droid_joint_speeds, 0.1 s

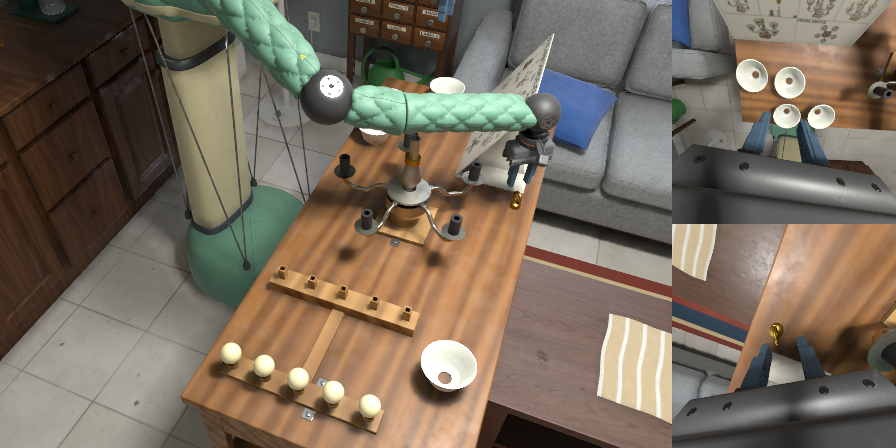R joints 61 11 -69 56 -122 85 84, 948 -10 103, -1 0 -100, -68 -73 1, 36. L joints 90 59 -99 129 -96 83 -110, 592 240 353, 0 0 -100, 0 -100 0, 38. Torso joints 888. Camera 1131 -1228 1101, -36 60 -72, 85 52 1

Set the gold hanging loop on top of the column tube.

[-0.01, -0.12, -0.01, -0.23, -0.01, -0.11, -0.02, 0.67, 0.00, -0.01, 0.00, 0.00, 0.00, 0.00, 0.01, 0.65, 0.000]
